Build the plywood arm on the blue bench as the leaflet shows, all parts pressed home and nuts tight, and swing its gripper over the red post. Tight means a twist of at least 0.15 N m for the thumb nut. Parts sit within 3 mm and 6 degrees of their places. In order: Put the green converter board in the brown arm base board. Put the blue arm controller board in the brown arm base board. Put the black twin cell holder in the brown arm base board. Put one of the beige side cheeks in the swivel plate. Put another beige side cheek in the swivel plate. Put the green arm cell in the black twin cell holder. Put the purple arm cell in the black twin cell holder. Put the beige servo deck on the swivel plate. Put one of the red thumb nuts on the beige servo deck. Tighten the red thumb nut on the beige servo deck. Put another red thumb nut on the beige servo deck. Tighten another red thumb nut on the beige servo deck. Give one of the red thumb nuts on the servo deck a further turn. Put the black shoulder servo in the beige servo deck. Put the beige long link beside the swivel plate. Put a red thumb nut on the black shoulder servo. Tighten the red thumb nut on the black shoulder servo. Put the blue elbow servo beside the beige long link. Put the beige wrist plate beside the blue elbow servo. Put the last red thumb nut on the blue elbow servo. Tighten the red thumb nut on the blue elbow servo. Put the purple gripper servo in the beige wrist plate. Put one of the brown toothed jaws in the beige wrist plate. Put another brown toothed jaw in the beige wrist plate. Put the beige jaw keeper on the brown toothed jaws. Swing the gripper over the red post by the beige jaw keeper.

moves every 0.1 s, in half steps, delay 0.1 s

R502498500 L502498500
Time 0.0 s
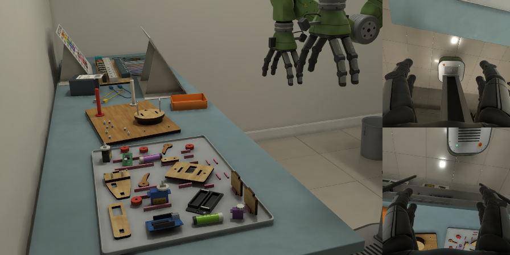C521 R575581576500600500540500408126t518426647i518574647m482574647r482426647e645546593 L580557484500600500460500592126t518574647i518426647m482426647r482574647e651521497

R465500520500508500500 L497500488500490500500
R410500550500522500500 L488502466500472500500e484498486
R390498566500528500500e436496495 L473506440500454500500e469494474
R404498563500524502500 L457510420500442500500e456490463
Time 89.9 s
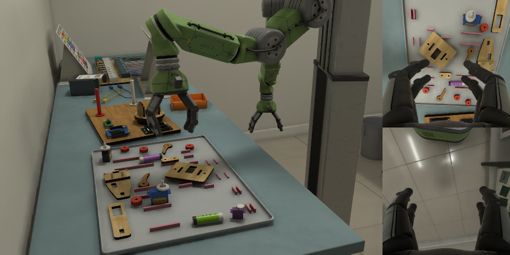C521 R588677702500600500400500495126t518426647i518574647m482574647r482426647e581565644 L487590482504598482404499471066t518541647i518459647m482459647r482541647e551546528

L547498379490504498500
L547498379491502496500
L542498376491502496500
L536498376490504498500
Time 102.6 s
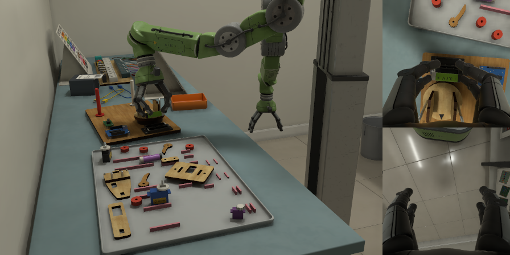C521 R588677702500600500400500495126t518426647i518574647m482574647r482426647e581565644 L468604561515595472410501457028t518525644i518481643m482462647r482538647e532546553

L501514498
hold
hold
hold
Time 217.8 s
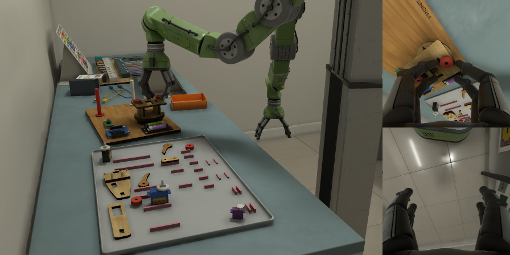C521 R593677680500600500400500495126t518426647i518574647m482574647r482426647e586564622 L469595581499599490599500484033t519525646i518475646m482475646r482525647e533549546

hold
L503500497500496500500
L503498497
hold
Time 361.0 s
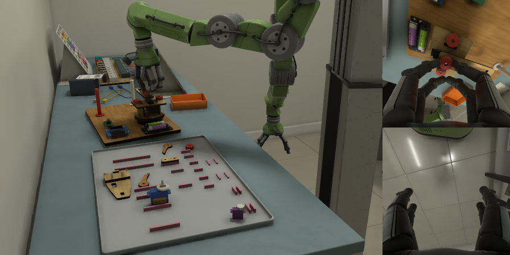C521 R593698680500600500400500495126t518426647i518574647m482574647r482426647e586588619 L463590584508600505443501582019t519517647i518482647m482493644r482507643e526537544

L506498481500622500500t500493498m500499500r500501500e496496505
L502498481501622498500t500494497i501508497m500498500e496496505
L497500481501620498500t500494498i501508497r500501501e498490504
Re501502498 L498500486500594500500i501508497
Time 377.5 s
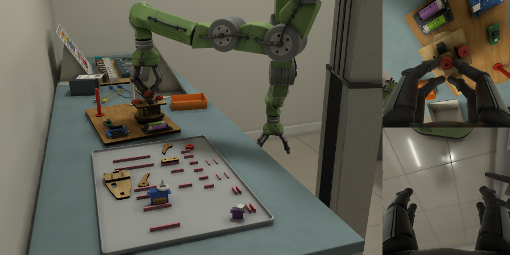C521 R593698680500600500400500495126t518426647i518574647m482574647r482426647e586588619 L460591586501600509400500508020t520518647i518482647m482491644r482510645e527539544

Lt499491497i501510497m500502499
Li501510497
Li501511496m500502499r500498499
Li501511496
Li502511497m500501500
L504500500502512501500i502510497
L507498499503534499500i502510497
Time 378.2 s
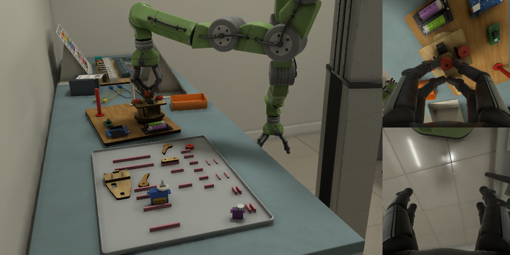C521 R593698680500600500400500495126t518426647i518574647m482574647r482426647e586588619 L460591586501600509400500509019t519518647i518482647m482493643r482508643e527539544

L512500499501556498500i502510497
L514500498500574500500i502509497
L513500499500564500500i502509497e497496503
L509500500501532498500t498492497i502508497m500499500r500500501e497502503
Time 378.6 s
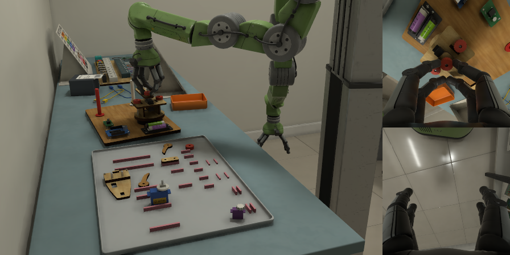C521 R593698680500600500400500495126t518426647i518574647m482574647r482426647e586588619 L462591585505600508413500550018t520517647i518483647m482493643r482508643e527537544

L504500500501508498500i502508497e497502501
Li503508497e498500499
L505500498500500500500i503508497
Li503509497
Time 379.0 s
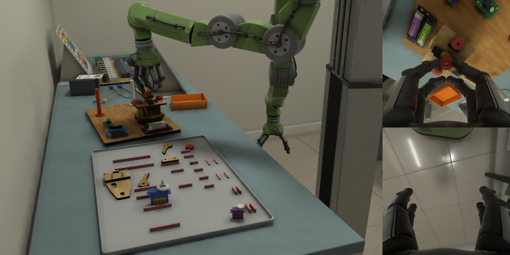C521 R593698680500600500400500495126t518426647i518574647m482574647r482426647e586589619 L462591585506600508417500556019t519517647i518482647m482493643r482508644e527537544

Li503509497r500500499
Lt499491497i503510497m500501500r500499499
Li503510497m500502500
L505500498501514498500i503511496m500502499r500498499
L509500495501542498500i503511496m500502499e495496502
L509500495500548500500i503510496e497500503
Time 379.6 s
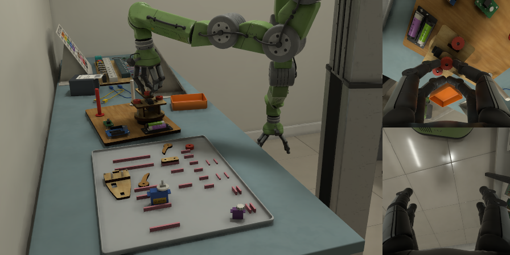C521 R593698680500600500400500495126t518426647i518574647m482574647r482426647e586589619 L463591585506600508420500560018t519517647i518483646m482493644r482508643e527537544

L506500496500528500500i503510497m500501500r500499500e497502501
Li503511496
Li503511496
Li503511496
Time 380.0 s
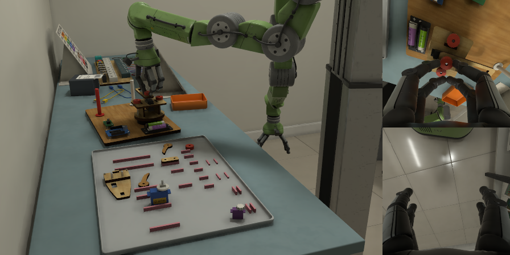C521 R593698680500600500400500495126t518426647i518574647m482574647r482426647e586589618 L463591584507600506435500576019t519517647i518482647m482493643r482508644e526537544

Li503511496
Li503510496
Li504510497m500500499r500500499
Li504510497
L506500496500512500500t499492498i504510497m500499500
L507500494500534500500t499491497i504512496m500502500r500498500
L509500491501556498500t499489496i504514495m500504499r500496499e494496504
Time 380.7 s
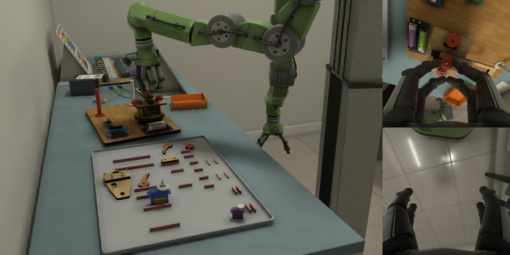C521 R593698680500600500400500495126t518426647i518574647m482574647r482426647e586589618 L463591584507600506440500580019t519517647i518482647m482493643r482508643e527536544

Re501496503 L509500489501574498500i504513495e494500504
L510500491501564498500t498490496i504511496m500502499r500498499e496504505
L511500496498534499500t498491497i504509497m500501500r500499500e498504504
Lt498492497i504509497m500499500r500501500
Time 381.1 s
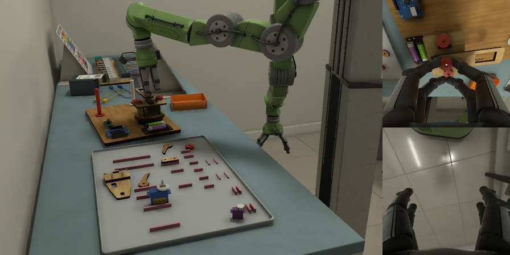C521 R593698680500600500400500495126t518426647i518574647m482574647r482426647e586589619 L464591582510600502480500598018t519517647i518483646m482494643r482507643e526536544

Li504509497
Li504508497r500501500
Li504509497
Lt500491497i504511496m500502499r500498499
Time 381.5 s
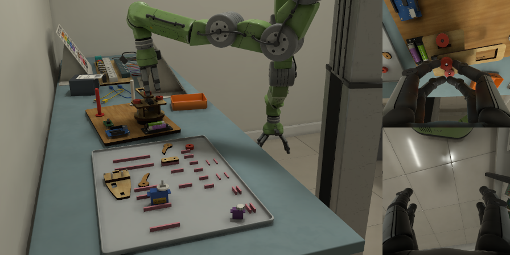C521 R593698680500600500400500495126t518426647i518574647m482574647r482426647e586589618 L464591582509600501482501598018t518517647i518483646m482493643r482508643e526536545

Lt500490497i504512496m500503499r500497499
Li504512496
L506500496501514498500i504512495
L506500492501542498500i504511496
L504500491500546500500t499492497i504510496m500501500r500499500e499498502
Re501496503 L505500494500526500500i504510496m500499500r500501500e499508502
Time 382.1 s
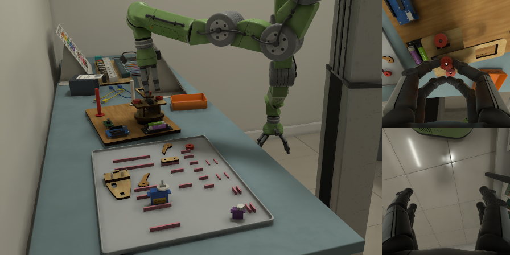C521 R593698680500600500400500495126t518426647i518574647m482574647r482426647e586589618 L464591582510599500496500600018t519517647i518483646m482494643r482508643e526535545

Lt499493498i504509497r500501501
Li504509497m500499500
Lt499492497i505510497
Li505510496m500501500r500499499
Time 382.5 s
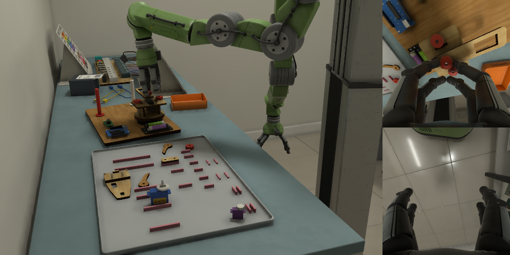C521 R593698680500600500400500495126t518426647i518574647m482574647r482426647e586589619 L465591581510599499507500600019t519517647i518482646m482493643r482509644e526536545

Li505510497m500500501
Li505510497
Li505511497m500501500
Lt499496498i502505498m500501499
Lt500501500i500501500m500500499
L503500499i500499500m500499500r500501500
Lt500501500i500498500m500498500r500502500
L503496499t500502500i500498500m500497500r500503500
L501490498t500503500i500497500m500496500r500504501
L501474498t499508500i500492500m500487502r500512502
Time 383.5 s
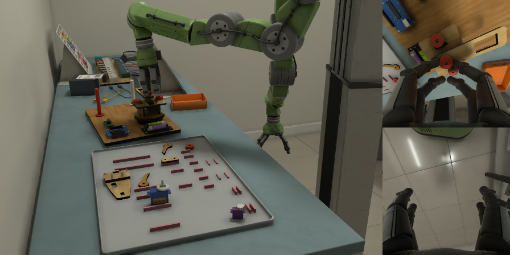C521 R593698680500600500400500495126t518426647i518574647m482574647r482426647e586589619 L465591581510599499507500600024t519520647i518479647m482491643r482510643e526536545

L502458496t499506500i500493500m500486503r500513503
L502458496499500502500i500496500m500488502r500512502
Li500500499m500493502
L503494499i500501500m500496501r500504501
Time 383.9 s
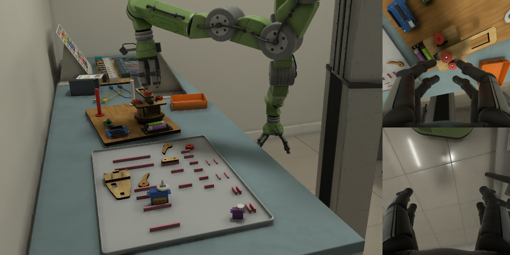C521 R593698680500600500400500495126t518426647i518574647m482574647r482426647e586589619 L465584581509600499507501600037t518526647i518473647m482477646r482523646e526532545

hold
L501498498
hold
hold
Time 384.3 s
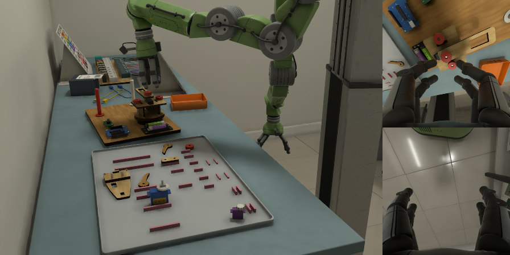C521 R593698680500600500400500495126t518426647i518574647m482574647r482426647e586589619 L465583581510600499507501600036t518526647i518474647m482475647r482525647e526531545

hold
L500500500499474502500t500499500i500501500
L497500501498446504500
L495502502498424505500
L492502503498412505500
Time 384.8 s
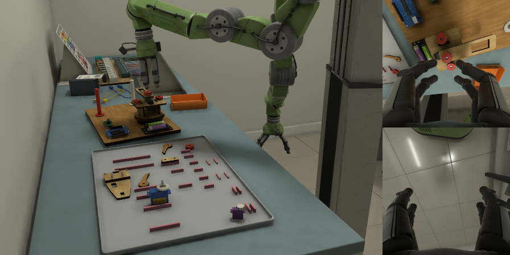C521 R593698680500600500400500495126t518426647i518574647m482574647r482426647e586589619 L464584582509600500488501599035t518525647i518474647m482475647r482525647e526533545

L492504503499406506500
L492504503500404504500
L492504503501404503500
L491502505503404503500
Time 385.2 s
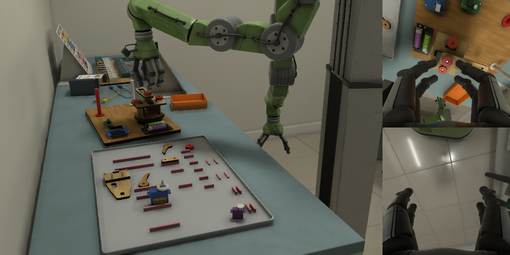C521 R593698680500600500400500495126t518426647i518574647m482574647r482426647e586589619 L462585583504600503429501570034t518525647i518475647m482475647r482525647e525540545

L492502503503404503500
L492502503504404502500
L495502502506404501500
L495504502507410499500
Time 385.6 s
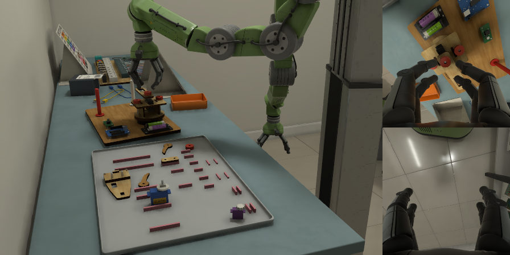C521 R593698680500600500400500495126t518426647i518574647m482574647r482426647e586589619 L460585584499600506400499507034t518525647i518475647m482475647r482525647e525546545

L495512502505428498500
L495518502504452500500
L498522499502476501500
L501518498
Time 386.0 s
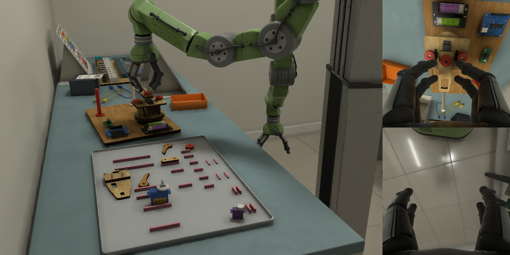C521 R593698680500600500400500495126t518426647i518574647m482574647r482426647e586589619 L458588585496600509410500456034t518525647i518475647m482475647r482525647e525552545

hold
L501502498
hold
hold
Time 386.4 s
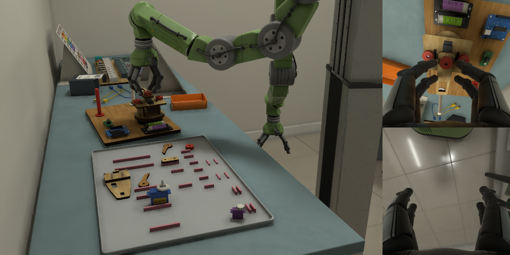C521 R593698680500600500400500495126t518426647i518574647m482574647r482426647e586589619 L458591585495600509412500453034t518525647i518475647m482475647r482525647e525553545

hold
Lt500494500i500506500m500505500r500494500
L503498497i500510500r500490500
Lt500494500i500505500m500506500r500495500
Lt500494500i500505500m500506500r500495500
Lt500498500i500500499m500506500r500496500
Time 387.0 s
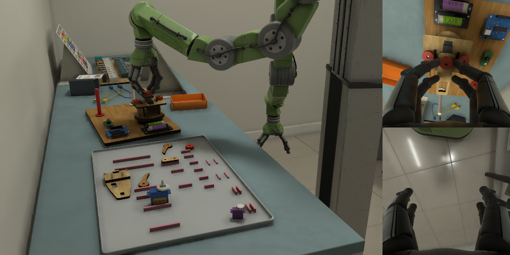C521 R593698680500600500400500495126t518426647i518574647m482574647r482426647e586589619 L458591585495600509412500453023t518520647i518481647m482479647r482519647e525553545

Lt500495498i500509497m500507498r500492498
Lt500487494i500521491m500517492r500482492
Lt500481491i500529487m500523488r500476487
Lt500483493i500526489m500516492r500483491
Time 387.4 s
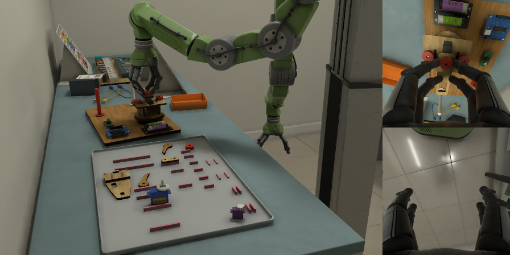C521 R593698680500600500400500495126t518426647i518574647m482574647r482426647e586589619 L458591585495600509412500453020t518517647i518482646m482488645r482511645e525553545

Lt500485494i500523491m500509496r500491496
Lt500484493i500524490m500510496r500490496
Lm500509496
L504498500500518500500t500485494i500523491m500509496r500491496
L508498501500548500500i500522491m500508496r500492496
L509498500500554500500t500486495i500521492m500507497r500493497
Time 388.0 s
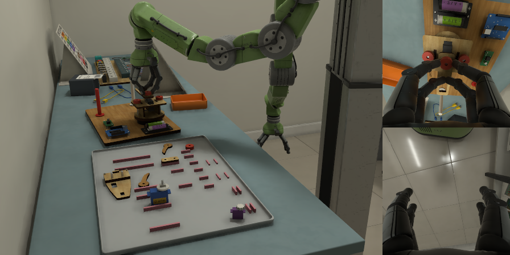C521 R593698680500600500400500495126t518426647i518574647m482574647r482426647e586589619 L458591585496600509409500458018t518517646i518483646m482494642r482505642e525553545

L505498498500530500500i500520492
Lt500488496i500519493m500506498r500494498
Li500518493m500505498r500495498
Lt499490496i500516494m500503499r500496499
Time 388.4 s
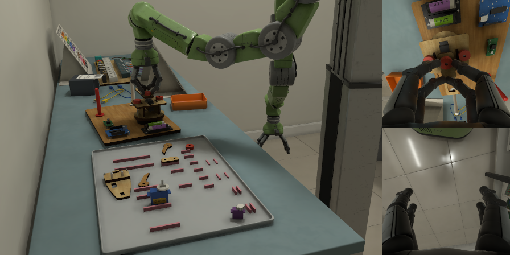C521 R593698680500600500400500495126t518426647i518574647m482574647r482426647e586589619 L459591586498600509402500480018t519516647i518483647m482493643r482505643e525552545

Lt499491496i500514495m500502499r500498499
Lt499492497i500513496m500501500r500499500
Lt499493497i500512496m500499500r500501500
hold
L505498498502514501500
L507498499502536501500t500492497i500513495m500502499r500498499
L510498498500560500500t500490496i500515494m500504498r500496498
L512498497500578500500t500489496i500516494m500505498r500495498
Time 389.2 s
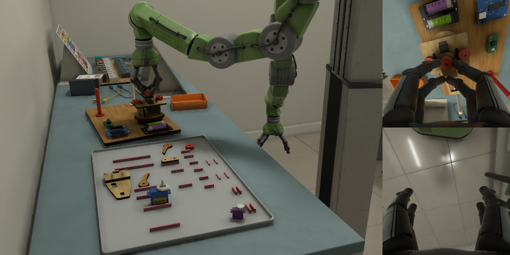C521 R593698680500600500400500495126t518426647i518574647m482574647r482426647e586589619 L460591586499599510400500492018t519517646i518483647m482492643r482507643e525551545

L513498495500588500500t499489496
L513498495501590498500i501518493
L512498499501572498500i501516494
L510498502501536498500t499491497i501514495m500503499r500497499
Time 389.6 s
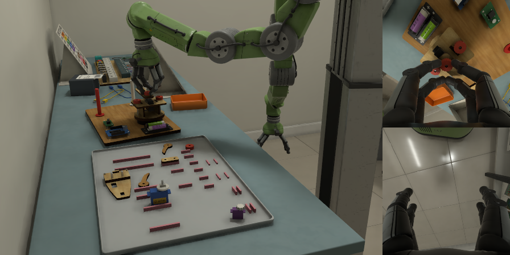C521 R593698680500600500400500495126t518426647i518574647m482574647r482426647e586589619 L462591584505600508413500549016t520516646i518484646m482493643r482505643e525547544

Lt498492497i501513495m500502499r500498499
L509498509502502501500t498493498i501512496m500501500r500499500
Lt498494498i501510496m500500501r500500501
Li502510496m500499500r500501500
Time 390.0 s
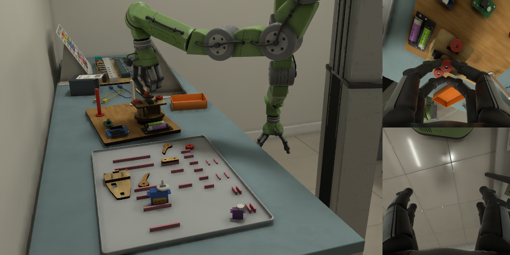C521 R593698680500600500400500495126t518426647i518574647m482574647r482426647e586589619 L462591584506600507422500563015t520515646i518484646m482492643r482506643e525546544

L509498509501500498500t499495498i502509497m500499500r500501500
Lt499496498i502507497m500498500r500502500
Li502507498m500497501r500503501
L506498505t499498500i501504499m500499501r500501501
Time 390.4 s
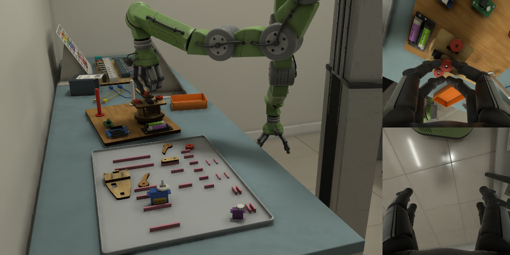C521 R593698680500600500400500495126t518426647i518574647m482574647r482426647e586589619 L462591584506600507422500563017t520516646i518483647m482491643r482507643e525546544

L503498499t500499500i500501500m500501500r500499500
L502498496t501500500i500500499m500501499r500499499
Lt500501499i500499499m500499499r500501499
L503494497t500502500i500498500m500498500r500502500
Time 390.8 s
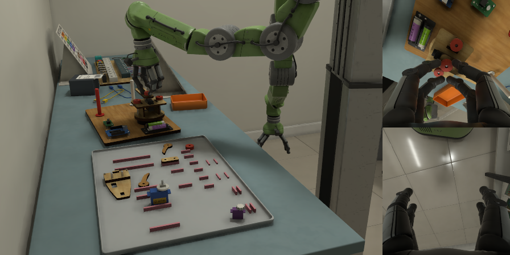C521 R593698680500600500400500495126t518426647i518574647m482574647r482426647e586589619 L462590584507599508423500563019t520518647i518482647m482490644r482508644e524546544

L502488496t499502500i500498500m500497500r500503500
L502476496t499508500i500492500m500489502r500513502
L503460499t499507500i500493500m500488502r500514502
L503460499t499505500m500489503r500513503
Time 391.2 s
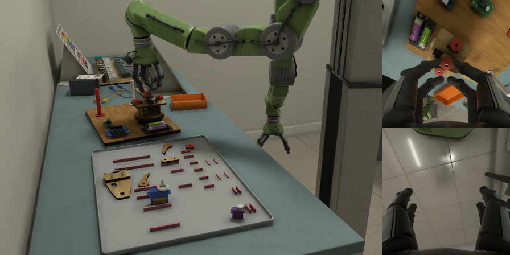C521 R593698680500600500400500495126t518426647i518574647m482574647r482426647e586589619 L462588584507599508422500563026t519521647i518479647m482487644r482512644e524544544

L503476499i500498500m500493502r500508502
Lm500496501
hold
hold
